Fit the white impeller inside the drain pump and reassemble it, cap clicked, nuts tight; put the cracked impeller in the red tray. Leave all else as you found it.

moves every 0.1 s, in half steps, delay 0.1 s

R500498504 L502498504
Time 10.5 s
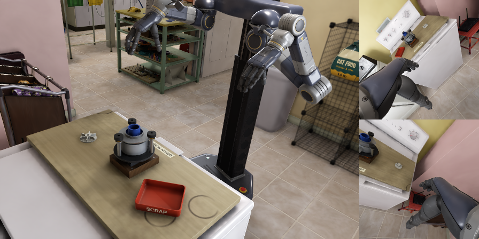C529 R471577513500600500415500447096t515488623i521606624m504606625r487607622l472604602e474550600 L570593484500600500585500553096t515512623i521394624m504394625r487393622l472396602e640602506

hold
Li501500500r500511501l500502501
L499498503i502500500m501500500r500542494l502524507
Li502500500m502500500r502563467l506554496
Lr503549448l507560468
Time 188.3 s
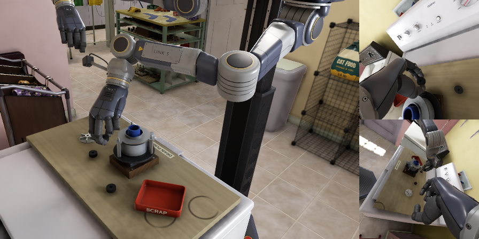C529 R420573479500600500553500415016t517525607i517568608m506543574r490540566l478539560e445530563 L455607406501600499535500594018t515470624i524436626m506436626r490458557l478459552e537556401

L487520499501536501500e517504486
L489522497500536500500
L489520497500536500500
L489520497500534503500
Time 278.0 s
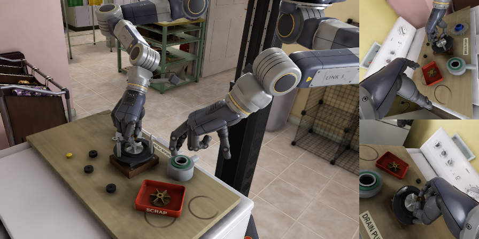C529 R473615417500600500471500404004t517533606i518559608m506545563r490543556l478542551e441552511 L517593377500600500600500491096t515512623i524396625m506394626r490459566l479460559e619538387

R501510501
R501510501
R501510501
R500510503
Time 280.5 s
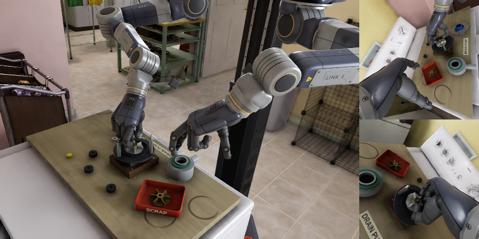C529 R473615417500600500471500404016t517525607i517568608m506544574r490540565l478539559e441551511 L517593377500600500600500491096t515512623i524395625m506393626r490459566l479460559e619538387

R456452504500494500500e489466520
R429470506500492500500e487474535
R412502509499494499500e492490537
R408530507499494499500
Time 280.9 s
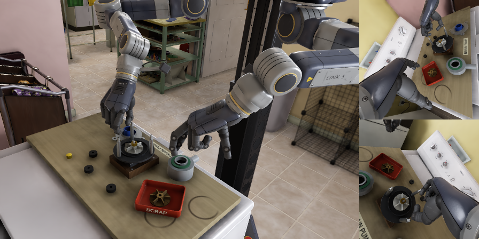C529 R462607418500600500475500403016t517525607i517568608m506543574r490540566l478539559e439545518 L517593377499600500600501491096t515512623i524395625m506393626r490459566l479460559e619539387

R411546507500492500500
R415552509500492500500
R419556507500494500500
R424558506499494501500
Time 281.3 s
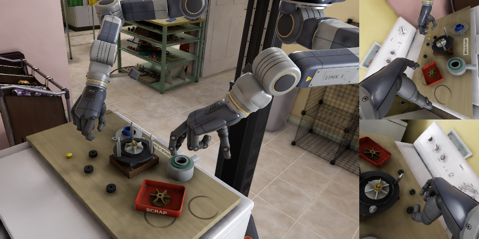C529 R442617419501600500480500402016t517525607i517568608m506543574r490540566l478539559e439551522 L517593377500600500600500491096t515512623i524395625m506393626r490459566l479460559e619539387

R428558507499492501500e510534493
R436554507
R453540504500496503500
R472526503500496503500
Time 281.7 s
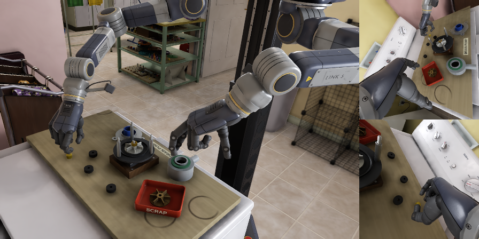C529 R427630420501600500484500401016t517525607i517568608m506543574r490540566l478539559e441558520 L517593377500600500600500491096t515512623i524395625m506393626r490459566l479460559e619538387

R486510503
hold
R503498503500500500500
hold
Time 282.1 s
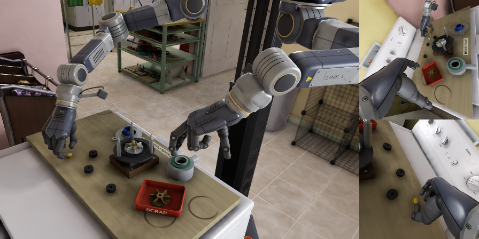C529 R424632420500600500486500401016t517525607i517568608m506543574r490540566l478539559e442560519 L517593377500600500600500491096t515512623i524395625m506393626r490459566l479460559e619538387

R501500501
R501508501
R504516501
R504518501
R503516500
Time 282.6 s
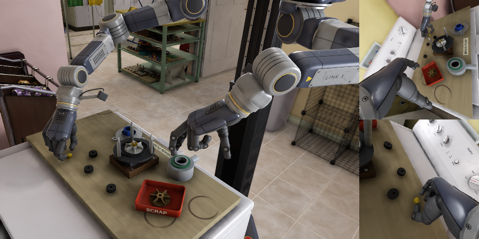C529 R424635420500600500486500401016t517525607i517568608m506543574r490540566l478539559e443562519 L517593377500600500600500491096t515512623i524395625m506393626r490459566l479460559e619538387

R501508501
hold
hold
Rt500501500i500499500
Rt500505500i501494500
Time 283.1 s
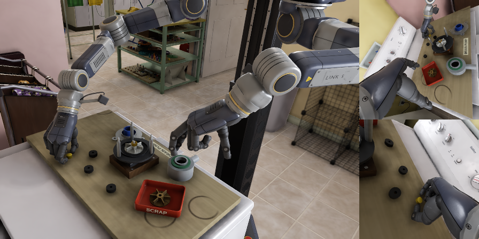C529 R424637420500600500486500401016t517525607i517568608m506543574r490540566l478539559e443562518 L517593377500600500600500491096t515512623i524395625m506393626r490459566l479460559e619538387

hold
Rt500504500i501494500
Ri500494500
Rt500502500i500494500
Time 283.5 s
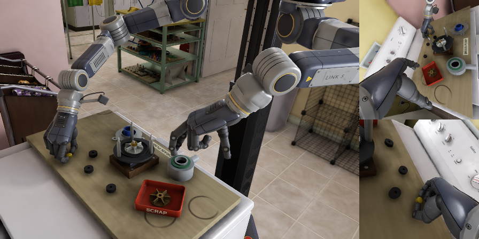C529 R424637420500600500486500401007t517530607i518562608m506543574r490540566l478539559e443562518 L517593377500600500600500491096t515512623i524395625m506393626r490459566l479460559e619538387

Rt500502500
Rt500500499i500498498
Rt501503498i501497497m500500497r500500498l501501498
Ri501496497r500500497
